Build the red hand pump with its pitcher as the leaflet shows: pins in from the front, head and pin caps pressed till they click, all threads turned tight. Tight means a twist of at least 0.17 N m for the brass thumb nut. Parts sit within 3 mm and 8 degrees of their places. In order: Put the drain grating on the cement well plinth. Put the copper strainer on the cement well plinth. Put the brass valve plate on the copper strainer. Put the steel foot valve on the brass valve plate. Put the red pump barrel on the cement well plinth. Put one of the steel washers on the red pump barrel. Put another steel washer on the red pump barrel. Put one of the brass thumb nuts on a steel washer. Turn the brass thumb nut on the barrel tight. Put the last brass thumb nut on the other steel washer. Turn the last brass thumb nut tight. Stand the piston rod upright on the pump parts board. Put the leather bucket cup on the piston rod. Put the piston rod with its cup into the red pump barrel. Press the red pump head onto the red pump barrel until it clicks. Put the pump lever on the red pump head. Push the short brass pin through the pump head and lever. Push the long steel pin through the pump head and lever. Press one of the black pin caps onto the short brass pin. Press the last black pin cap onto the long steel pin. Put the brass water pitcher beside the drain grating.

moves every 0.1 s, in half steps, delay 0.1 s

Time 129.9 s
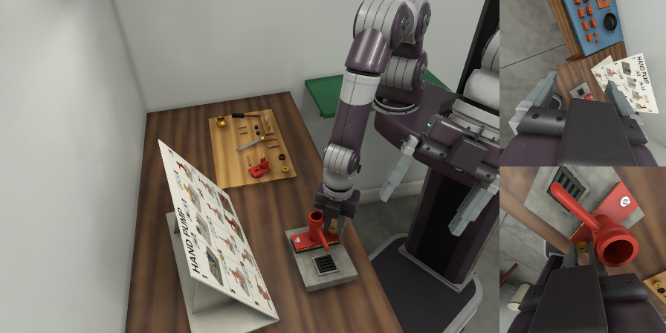C541 R537690403500600500415500552024e557571430 L552605339458587472413471540094e632541392

R506498494500612500500
R505498492500614500500
R503498493499614498500
R500498493499612498500
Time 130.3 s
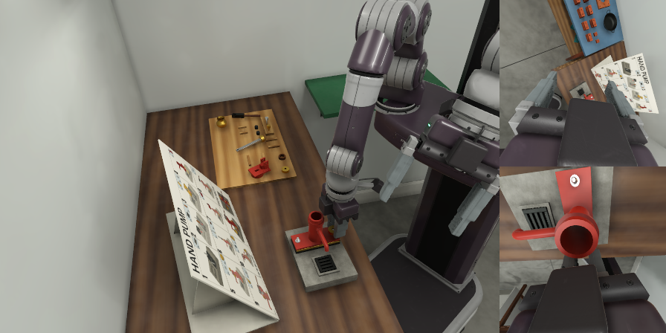C541 R538690402499600500471499596024e558572429 L552605339458587472413471540094e632541392

R500498493498612501500
R499498494498612501500
R497498495498604501510
R498498497498566501505
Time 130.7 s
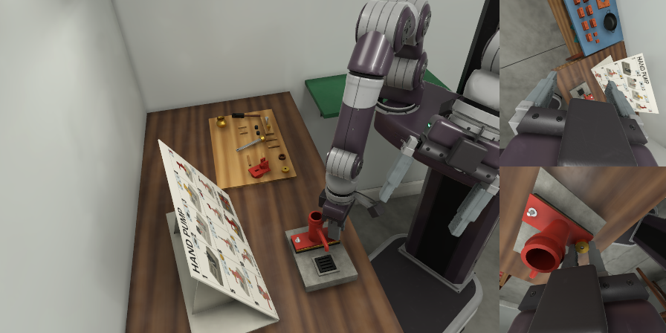C541 R538690400500600500552500586024e558572429 L551606338458587472413471540094e632541392

R500498500500524500500
R501498502500504500500
R501498502500492500500
R503500505500452500500
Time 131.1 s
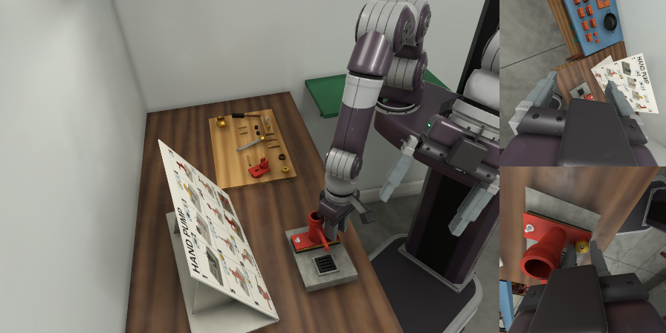C541 R537690399500600500574500567029e558572428 L552605339458587472413471540094e632541392

R505500509500412500500
R505498509500392500500
R503498510500388500500
R501498509500386500500
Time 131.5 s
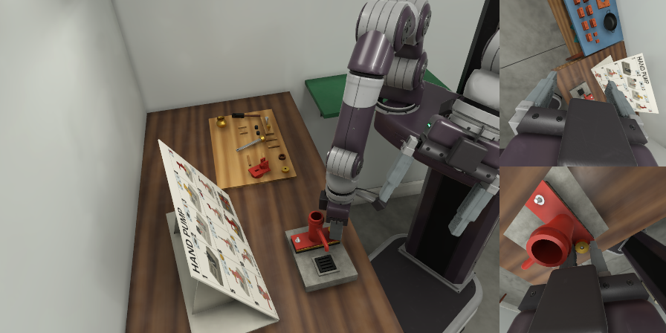C541 R538690401500600500530500595029e558572429 L552606339458587472413471540094e632541392

R501498509500386500500
R498498508500388500500
R496498509500388500500
R495498508500388500500
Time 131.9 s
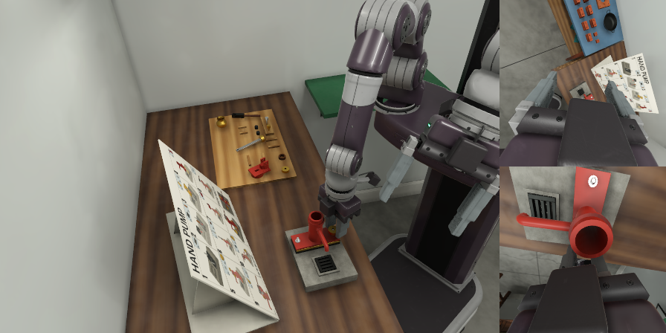C541 R538690402500600500448500586029e558571430 L552606339458587472413471540094e632541392

R496498505500396500471
R497498502500434500500
R499500503500476500500
R501500502500496500500
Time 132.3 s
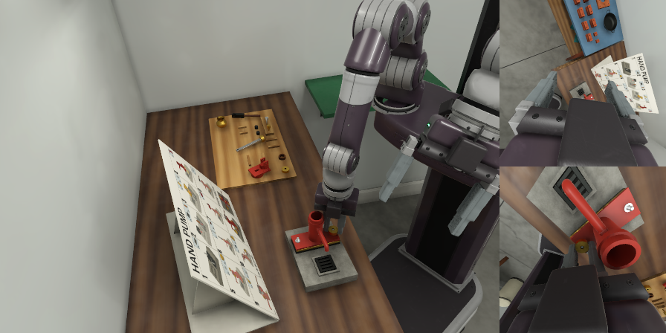C541 R537690403500600500406500533023e557571430 L551605339458587472413471540094e632541392

hold
hold
R504500500500546500500e507506503 Le501500502
R508500498500594500500
R507500496500612500500
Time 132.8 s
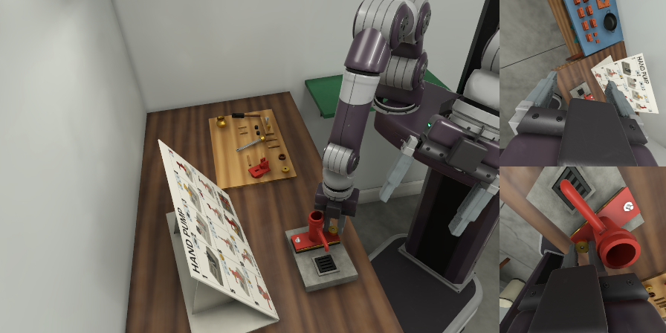C541 R537690403500600500410500543023e557572431 L552606339458587472413471540094e632541392

R506500494500612500500
R503500493500612500500
R503500493500612500500
R500500493499612498500
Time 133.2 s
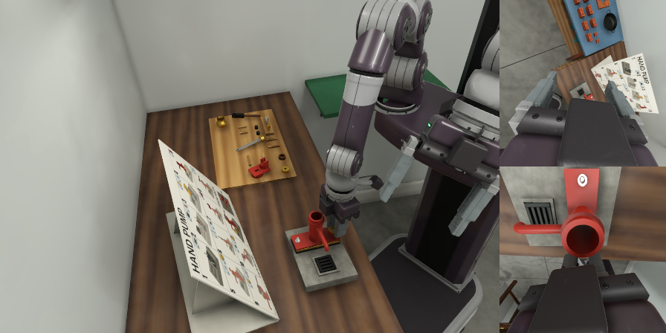C541 R538690402499600500461500592023e558572430 L552605338458587472413471540094e632541392

R499500494499612498500
R497500495498612501500
R497498495498606501510
R498498497498566501506
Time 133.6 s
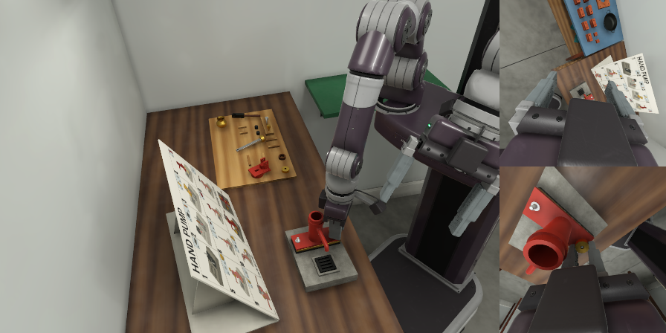C541 R538690400500600500551500586023e558573429 L552606338458587472413471540094e632541392

R500498500500518500500
R502498503500464500500
R504498507498424501500
R505500509498406501500
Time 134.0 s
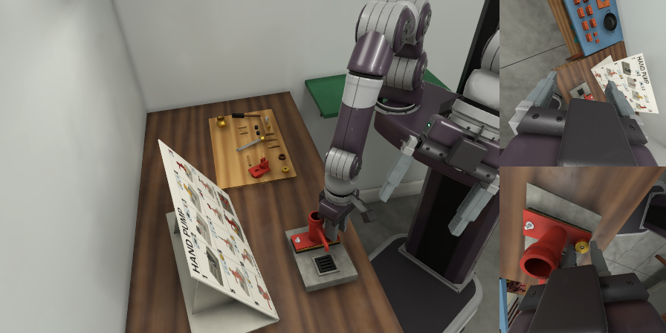C541 R538690400500600500566500575029e558573429 L551605339458587472413471540094e632541392

R502500508501402502500
R502498508501404502500
R502498508500404500500
R500498507500404500500
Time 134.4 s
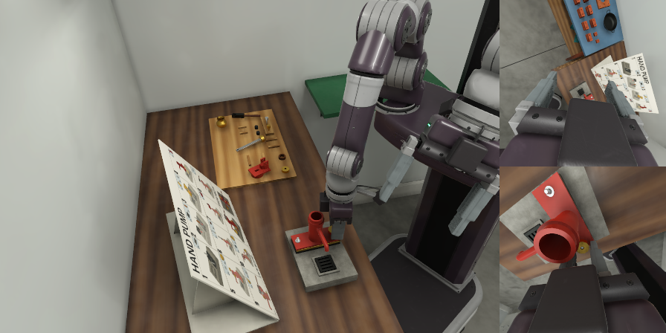C541 R538690401499600500510500599029e558572430 L552605339458587472413471540094e632541392

R498498508500404500500
R498498508500404500500
R497498507500410500471
R498500504501442502500
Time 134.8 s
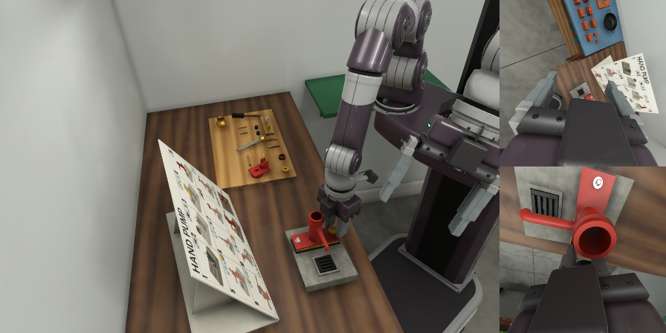C541 R538690402500600500442500582029e558572431 L552605339458587472413471540094e632541392

hold
hold
R501500502502508499500
R503500498500542500500
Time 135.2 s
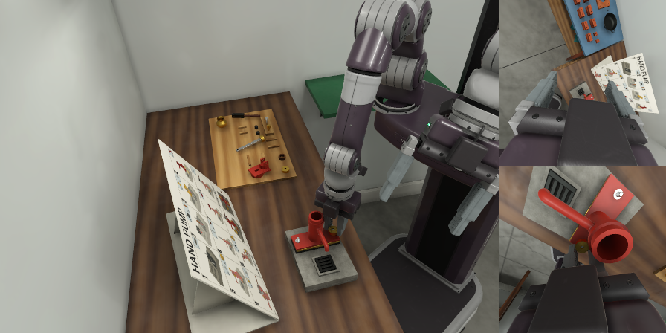C541 R537690403500600500418500557023e558572431 L552605339458587472413471540094e632541392

R505500497500580500500
R504500495500600500500
R503500493500602500500
R503500493500602500500
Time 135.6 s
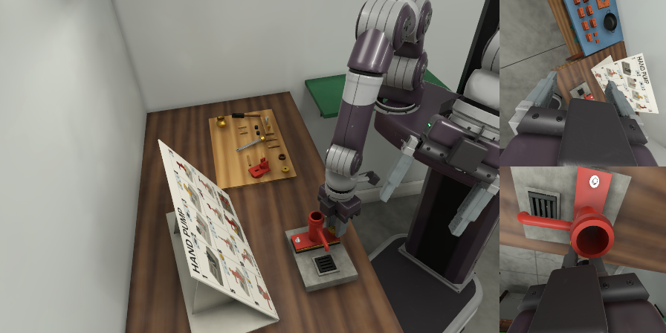C541 R538690402500600500455500589023e558572430 L552605339458587472413471540094e632541392

R500500493500602500500
R499498494498602501500
R499498494498596501500
R499498498498560501500
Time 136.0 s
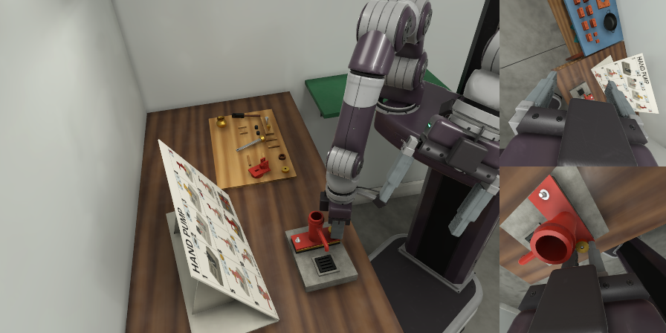C541 R538690401500600501520499598023e558572429 L552606338458587472413471540094e632541392

R500498500498522501500
hold
hold
R500498500498530501500
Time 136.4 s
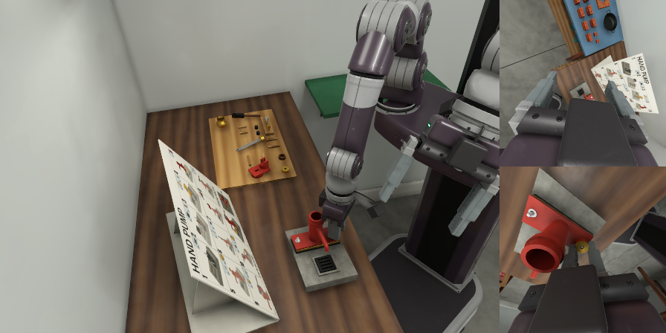C541 R538690400500600501553500585023e558572429 L552605338458587472413471540094e632541392

R497498499498556501500
R497498499500544500500
hold
R501498502
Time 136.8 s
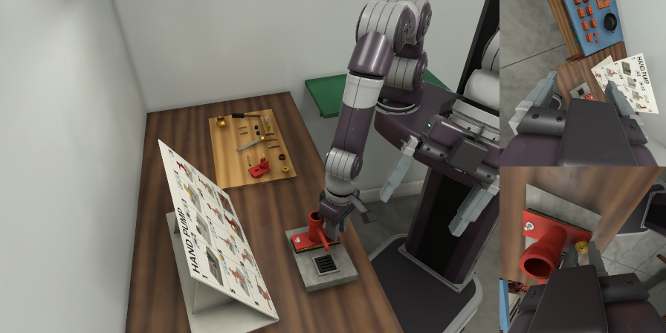C541 R538690400500600500573500568023e558573429 L552605338458587472413471540094e632541392

hold
R501498502500500500510
R501498502500500500506
hold
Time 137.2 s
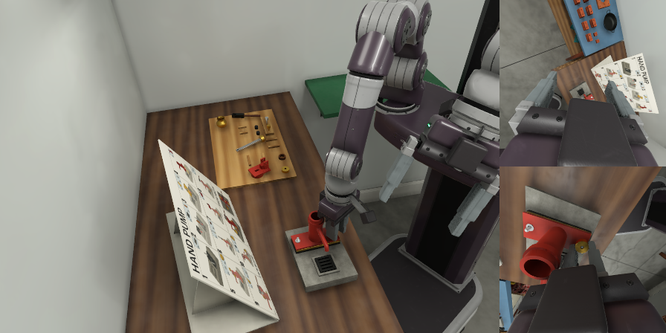C541 R538690400500600500574500567032e558573429 L551606338458587472413471540094e632541392

hold
R501500502498494501500
R503500505498456501500
R504498507500414500500
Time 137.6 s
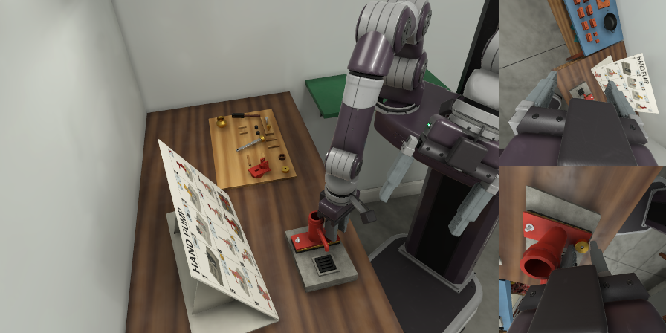C541 R537690400500600500573500568029e558573429 L552606339458587472413471540094e632541392

R505498509500394500500
R502498508500390500500
R501498509500390500500
R501498509500390500500
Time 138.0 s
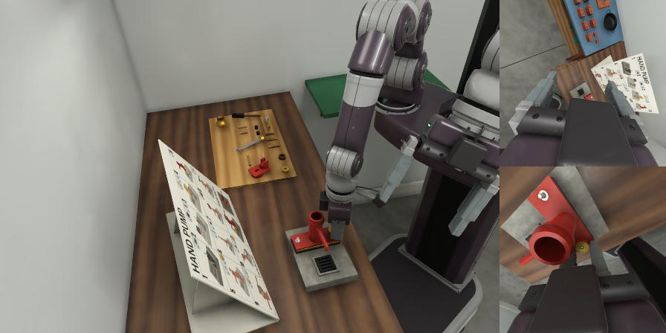C541 R538690401500600500511500599029e558572430 L552605339458587472413471540094e632541392

R499498510501390502500
R498500508501396502471
R499500505500434500500
hold
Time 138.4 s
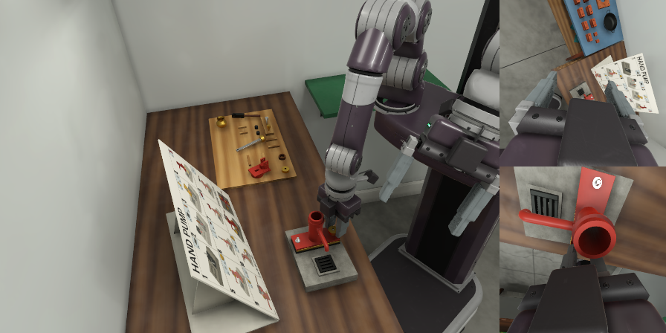C541 R538690402499600500443500582027e558572431 L552606339458587472413471540094e632541392

hold
R501498502500506500500
R502498499500538500500
R505498497500572500500
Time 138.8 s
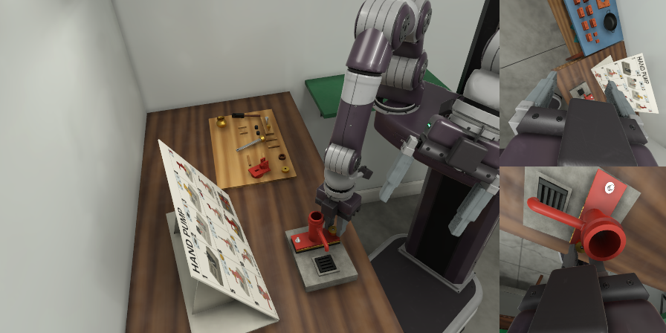C541 R538690403500600500429500570023e558572431 L552606338458587472413471540094e632541392

R504498495500590500500
R503498493500592500500
R501498495500594500500
R501498495499594498500
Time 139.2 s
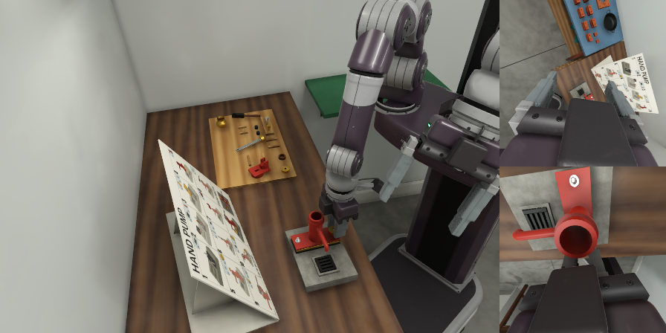C541 R538690402499600500480500598024e558572430 L552605338458587472413471540094e632541392

R501498495497594499500
R500500496498586501500
R499500498500556500500
hold
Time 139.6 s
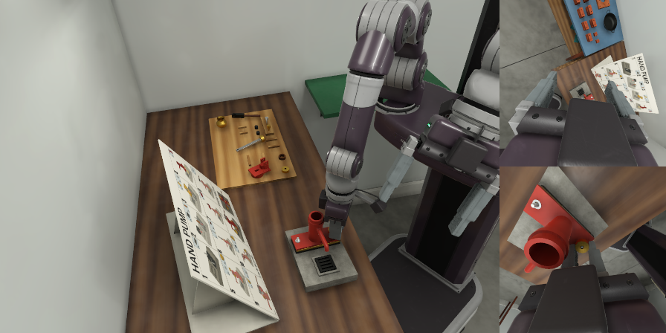C541 R538690400500600500545500589024e558572429 L552605339458587472413471540094e632541392

hold
hold
R500498500500532500500
R499498498500558500500
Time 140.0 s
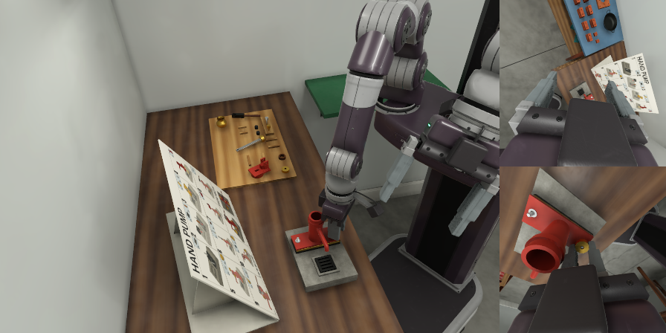C541 R538690400500600500553500585024e558572429 L552606338458587472413471540094e632541392

R499498498498544501500
hold
hold
hold
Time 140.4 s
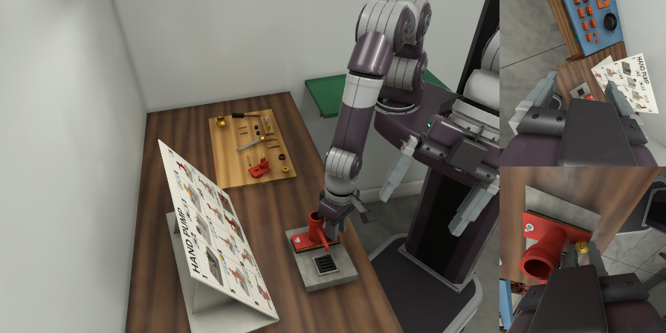C541 R538690400500600500574500567023e558573429 L551606339458587472413471540094e632541392

R501498502500502500510
R501498502500502500506
hold
hold
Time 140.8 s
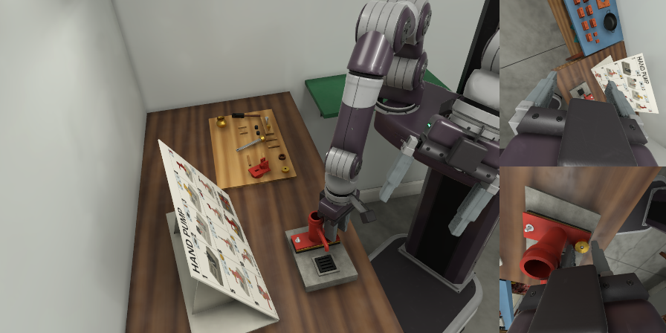C541 R538690400500600500574500567029e558573429 L552605339458587472413471540094e632541392

R501486502
R501464502
R501458518500498500500
R502468546502494499500
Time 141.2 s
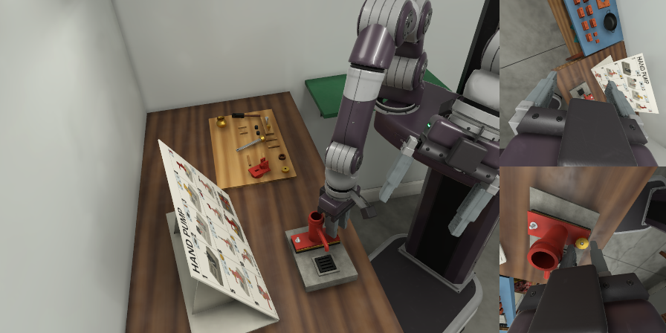C541 R537685400500600500574500567029e559570431 L551606338458587473413471540094e632541392

R493486574501492497500
R480500596502490496500
R466508607503490498507
R455508608502492499500
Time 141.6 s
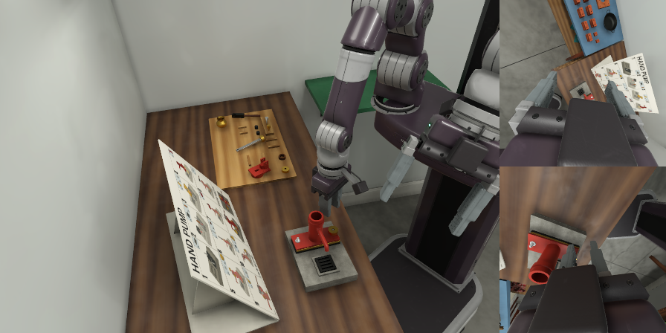C541 R535683416502600500570498571032e558565439 L552605339458587473413471540094e632541392

R451506609501494502500
R454506609503492501500
R455506608503492501500
R459508611501492502500
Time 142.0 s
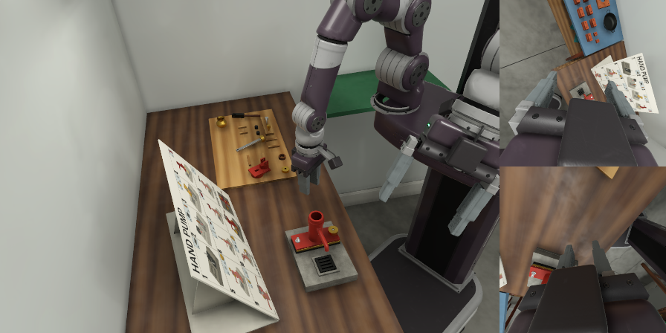C541 R526685436502600500566499575036e550564452 L551605339458587473413471540094e632541392

R459506611501492502500
R456504610502492503500
R460508601502492503500
R469516584502492503500
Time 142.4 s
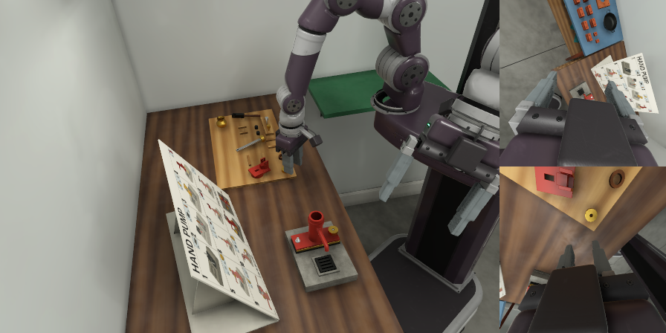C541 R515686462501600499562500579036e543565466 L551605339458587473413471540094e632541392

R480528556
R490538527
R498534508
R503516501
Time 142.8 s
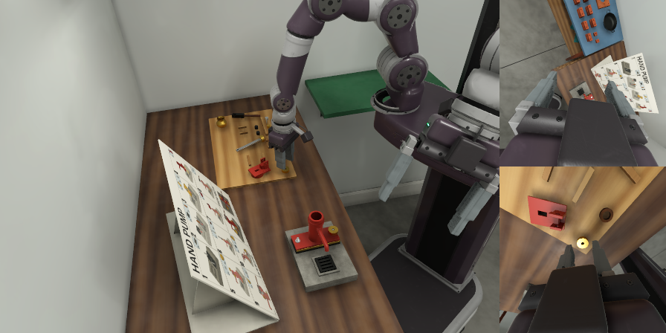C541 R511692472501600499559500580036e538570473 L551605339458587472413471540094e632541392

hold
hold
hold
hold
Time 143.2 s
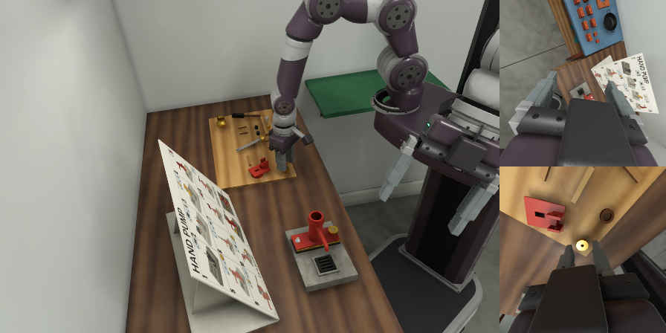C541 R512694472501600500559500580036e537571473 L551605339458587472413471540094e632541392

hold
hold
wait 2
R502506499
R502514499
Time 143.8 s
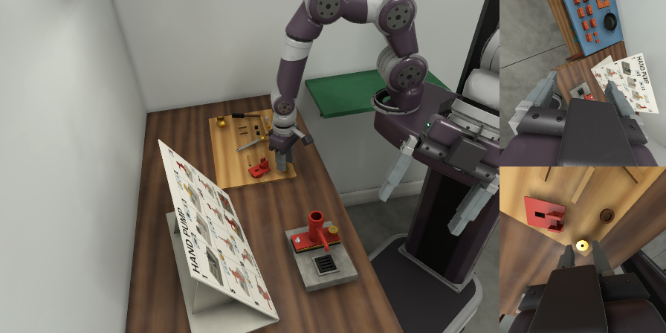C541 R512694472500600500559500580036e537571473 L551605339458587472413471540094e632541392

R502520499
R503522501
R503514501
R503504501
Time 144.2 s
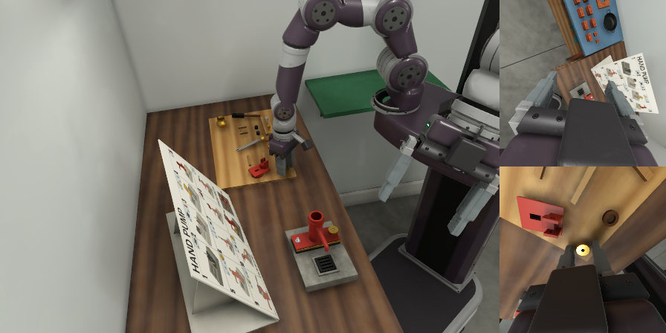C541 R512699472501600500559500580036e534575473 L551606339458587472413471540094e632541392

hold
hold
R500498500501500502464
hold
hold
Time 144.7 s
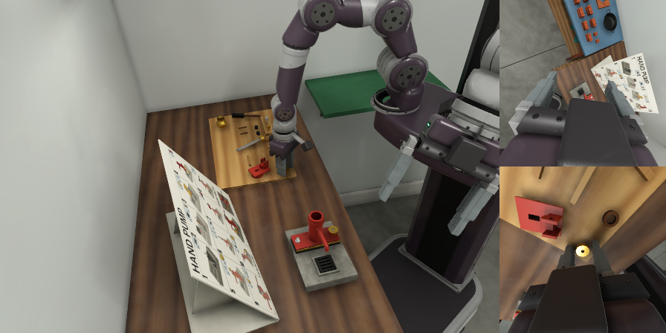C541 R511699472500600500559500580024e534576473 L551605339458587472413471540094e632541392

hold
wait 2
R503474501
R503452493
R503450466499496498500
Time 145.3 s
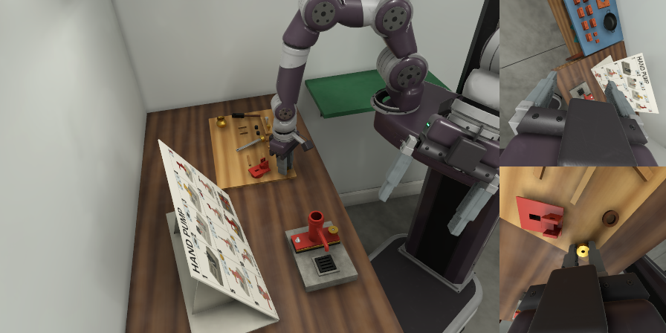C541 R511698472500600500559500580023e535574473 L551606339458587472413471540094e632541392

R502458433499494498500
R501468397501492497500
R504474374501490497500
R503476365499488498500
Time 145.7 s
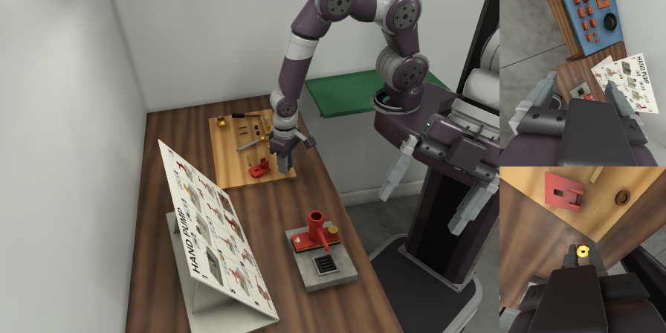C541 R511689459500600501556499583023e540568464 L551605339458587472413471540094e632541392

R502474363497488499500
R507474363496488500500
R509474364496490500500
R509472364497490499500
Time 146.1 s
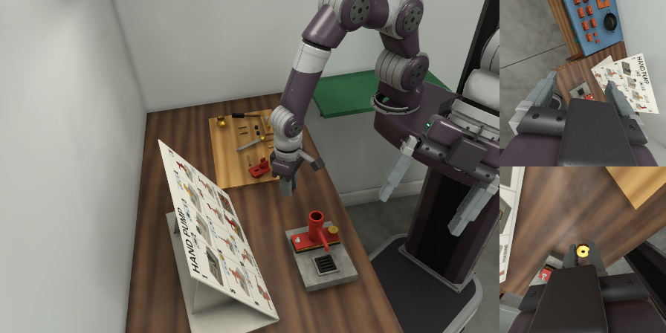C541 R511684434501600502550498587023e544568449 L551606339458587472413471540094e632541392

R509474367497490499500
R507486384497490502500
R508502409497492502500
R507524449
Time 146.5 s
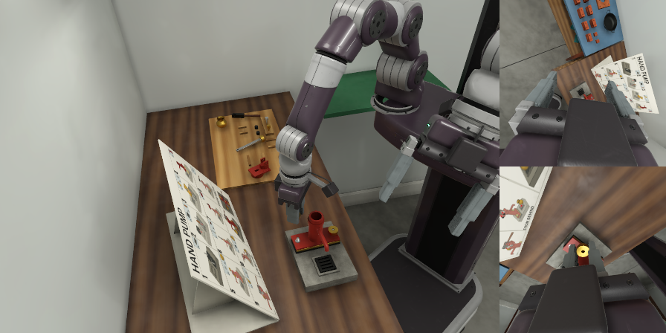C541 R513679406500600502544498590023e548571435 L551606339458587472413471540094e632541392

R503536482
R501528497498498501500
R501510502
hold
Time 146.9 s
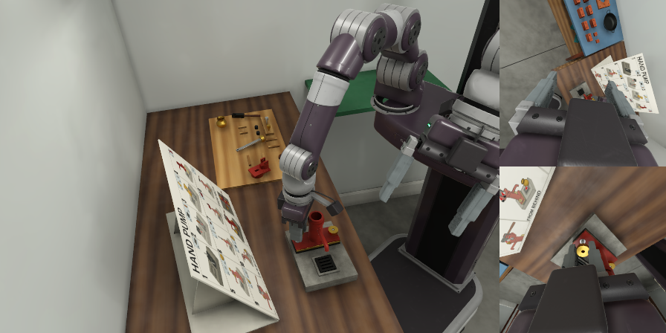C541 R514685396500600501541499591023e547576430 L552606338458587472413471540094e632541392

hold
hold
hold
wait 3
R499502503
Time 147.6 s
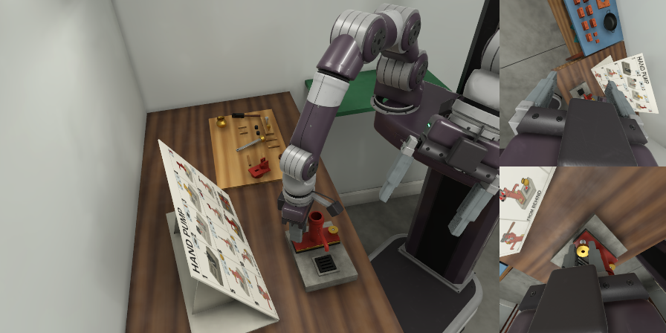C541 R514685396499600501541500591023e547576430 L551606339458587472413471540094e632541392

R499506503
R499506503
R501504502
R501506502
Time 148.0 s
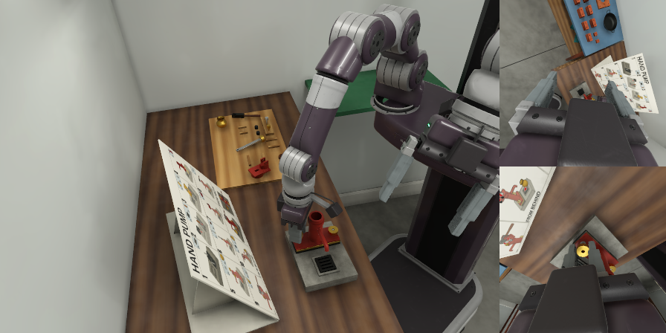C541 R513686396499600501541500591023e546577430 L551605339458587472413471540094e632541392

R501510502
R501512502
R500510500
hold
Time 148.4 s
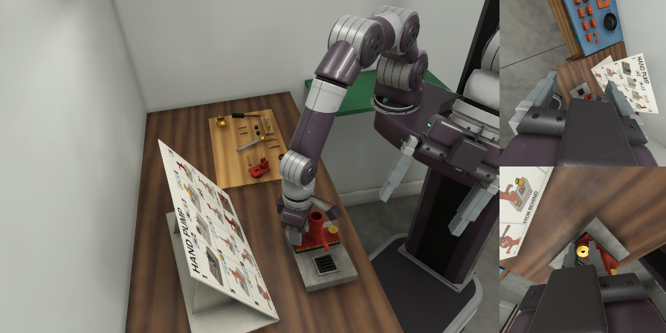C541 R513689397500600501541500591023e546579430 L552605339458587472413471540094e632541392

hold
hold
R501502502500500500510
R501502502500500500506
hold
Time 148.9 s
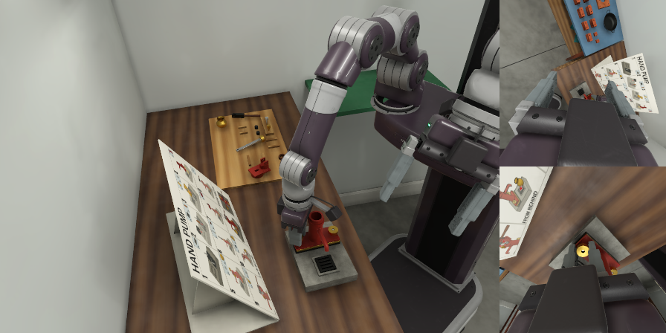C541 R513689397500600501541500591023e546579429 L552605339458587472413471540094e632541392

hold
R501496502
R495496503
R490496506497492499500
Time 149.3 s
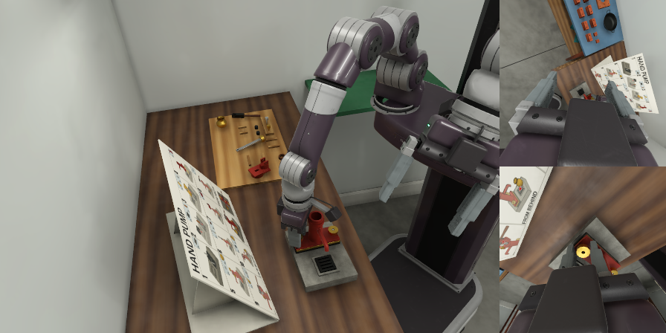C541 R513690397500600501541499591029e545579429 L551606338458587472413471540094e632541392

R490498503499454498500
R495498496500412500500
R500498493500392500500
R505496492500388500500
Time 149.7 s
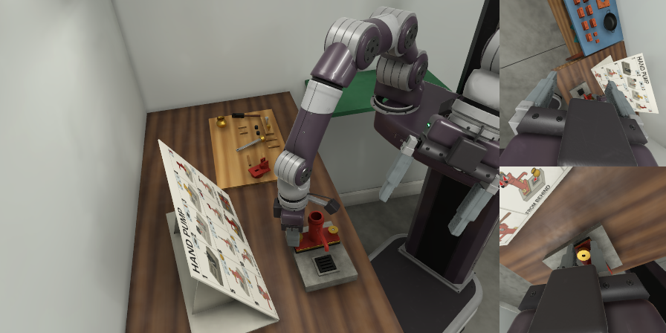C541 R511689397500600500508500600029e544580430 L551605339458587472413471540094e632541392

R505498492500388500500
R506498494498388501500
R507498496498386501500
R508498498500394500471
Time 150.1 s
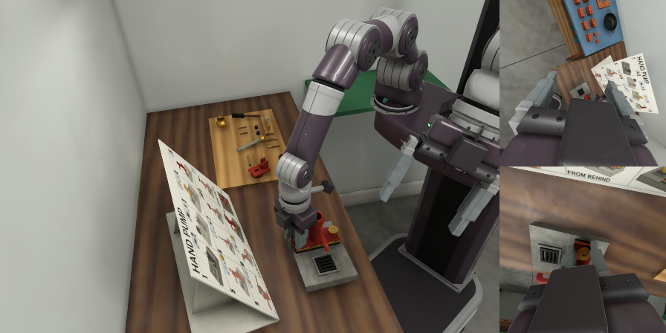C541 R512689395500600500432500573029e545580429 L552605339458587472413471540094e632541392

R504498500500434500500
R503498501500476500500
hold
R501498502500508500500
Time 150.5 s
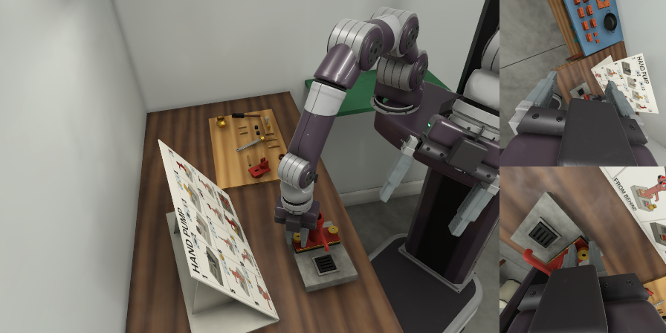C541 R513689394500600500405500531023e545580429 L552605338458587472413471540094e632541392

R498498504500546500500
R496498505500588500500
R495498508500608500500
R495498508500612500500
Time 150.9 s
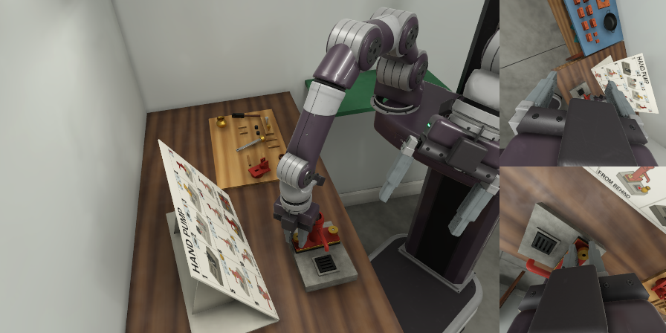C541 R512689395500600500420500560023e545580429 L551606338458587472413471540094e632541392

R498498508500612500500
R499498510500612500500
R501498509500612500500
R503498510500614500500
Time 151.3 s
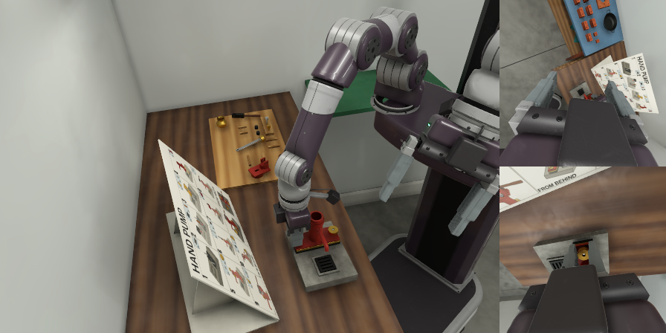C541 R511689396500600500491500600023e544580430 L551605339458587472413471540094e632541392

R505498509500614500500
R506498506500604500510
R505498504500566500506
R503498501500516500500
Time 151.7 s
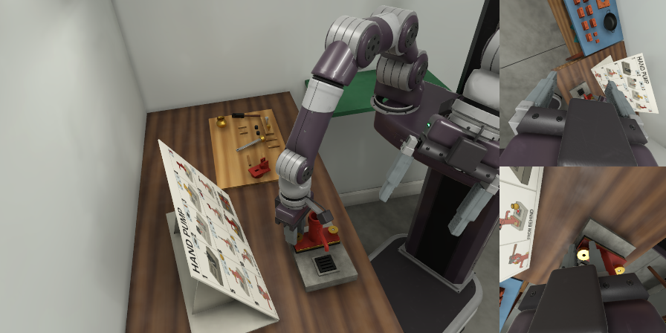C541 R512689398500600500567500574033e545579430 L551605339458587472413471540094e632541392

R499498498500456500500
R498498497500412500500
R497498495500392500500
R499500494500386500500
